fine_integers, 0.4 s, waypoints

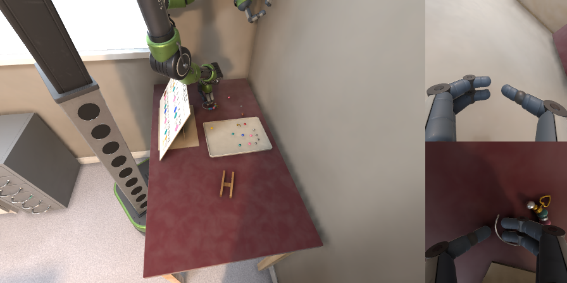R 437 -25 0, 0 0 -100, -11 -99 0, 15, tips 0 -17 129, 12 16 130, -12 16 131. L 614 -195 477, 10 -99 -12, -43 7 -90, 16, tips 0 17 129, 12 -16 130, -12 -16 130. Base. Camera -137 -724 732, 43 47 -77, 76 -65 2
43664,-2547,39,-31360,1718,-2,1530,0,-1652,12903,1152,1611,13040,-1151,1565,13056,61383,-19459,47701,5919,-21212,19182,1564,0,1670,12911,1151,-1622,13045,-1152,-1587,13044,0,0,0

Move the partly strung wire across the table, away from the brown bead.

43657,-2576,-77,-31369,1714,3,489,0,-1098,12936,1151,986,13043,-1151,916,13059,61405,-19460,47684,5912,-21213,19188,1572,0,1677,12905,1151,-1632,13038,-1151,-1597,13037,0,-4,3
